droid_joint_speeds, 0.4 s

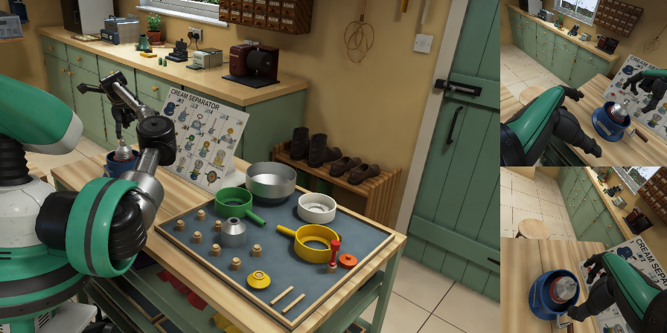R joints 115 1 -88 49 77 -71 38, 677 65 184, -1 -1 -100, 98 21 -1, 66, tips 15 -3 123, 19 99 125, 4 58 110, -10 40 66, -21 39 59. L joints 47 76 -26 113 84 -42 67, 577 242 171, 25 -78 -57, -95 -31 1, 96, tips 15 12 123, 23 -106 124, 6 -106 125, -10 -40 66, -21 -39 60. Torso joints 193. Base. Camera -562 -569 738, 88 13 -45, 17 -98 5

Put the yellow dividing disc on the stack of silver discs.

[0.00, 0.00, 0.00, 0.00, 0.00, 0.00, 0.00, 0.00, 0.001, -0.006, -0.001, 0.007, 0.007, -0.002, 0.003, 0.057, 0.008, 0.000, 0.000, 0.000, 0.000, 0.000, 0.000, 0.00, 0.00, 0.00, 0.00, 0.00, 0.00, 0.00, 0.00, 0.000, 0.000, 0.000, 0.000, 0.000, 0.000, 0.000, 0.000, 0.000, 0.000, 0.000, 0.000, 0.000, 0.000, 0.000, 0.000, 0.000, 0.000, 0.000]
